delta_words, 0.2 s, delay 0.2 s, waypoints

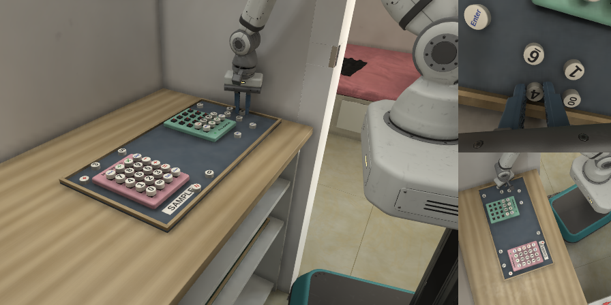R 62 458 1042, 3 99 11, -99 1 17, 20. Base. Camera 482, 2 51 86, 100 -4 0

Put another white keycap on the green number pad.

R left 1 up 1 tipaway 0 close 19 B500500500
